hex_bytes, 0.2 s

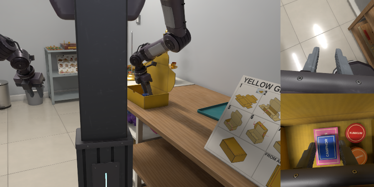R 51 405 1391, 30 94 16, 48 -1 -88, 47. L -465 342 1111, 3 85 53, 100 0 -6, 32. Base. Camera 456, 1 28 96, 100 -2 0

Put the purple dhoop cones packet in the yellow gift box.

85B7FF701800800800935800800800800800800B54800800800
